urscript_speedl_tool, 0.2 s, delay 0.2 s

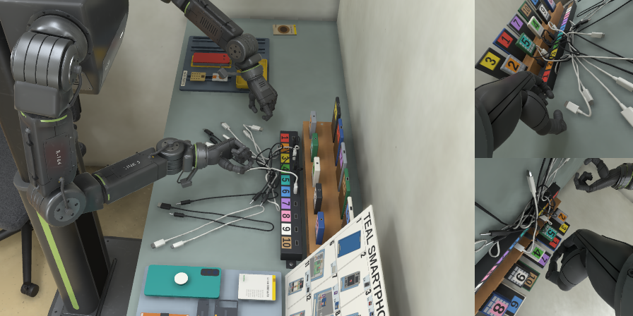R 41 994 959, 87 14 -48, 49 0 87, 0, tips 14 33 90, 16 42 91, 5 37 57, -8 35 50, -18 33 46. L 69 1066 1231, 0 100 -1, -64 0 77, 14, tips 14 -21 91, 15 -58 92, 6 -36 62, -8 -34 55, -18 -33 50. Base. Camera 1109, 0 71 71, 100 0 0

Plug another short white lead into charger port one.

speedl(in_tool([0.000, 0.000, 0.000, 0.00, 0.00, 0.00]), a=5) # right
rq_move(255) # right
set_thumb([0.000, 0.000, 0.000]) # right
set_index([0.000, 0.000, 0.000]) # right
set_middle([0.000, 0.000, 0.000]) # right
set_ring([0.000, 0.000, 0.000]) # right
set_little([0.000, 0.000, 0.000]) # right
speedl(in_tool([-0.001, -0.007, 0.001, 0.02, 0.02, 0.74]), a=5) # left
rq_move(212) # left
set_thumb([0.000, 0.000, 0.000]) # left
set_index([0.000, 0.000, 0.000]) # left
set_middle([0.000, 0.000, 0.000]) # left
set_ring([0.000, 0.000, 0.000]) # left
set_little([0.000, 0.000, 0.000]) # left
set_base([0.000, 0.000, 0.00])
